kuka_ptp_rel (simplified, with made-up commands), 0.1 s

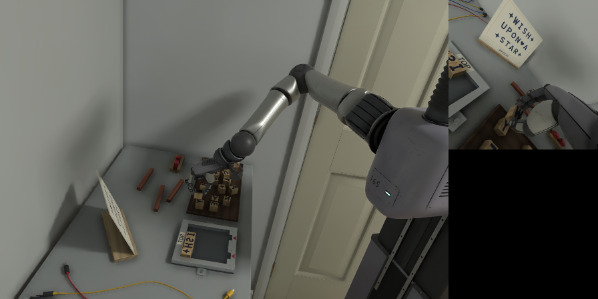R joints 123 83 24 120 28 48 -93, 439 -329 874, 4 -2 -100, 94 -34 5, 20, tips 13 21 104, 20 54 106, 6 55 105, -9 35 47. Torso joints 822. Base. Camera 681 500 1495, -30 -82 -48, -95 27 14

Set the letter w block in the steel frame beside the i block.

PTP_REL {A1 -3.06, A2 -5.43, A3 2.01, A4 -0.52, A5 0.07, A6 1.46, A7 5.05}
GRIP(5.4)
